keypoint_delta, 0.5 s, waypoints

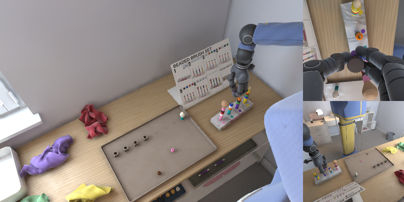R 390 1064 879, 2 100 -4, 38 -4 -92, 7, tips 0 -16 177, 15 13 178, -15 14 178. Base. Camera 1258, -5 79 61, 100 6 0

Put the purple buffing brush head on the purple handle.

R536504499501499491503500508t500504498i500495498m500495498 B500500500
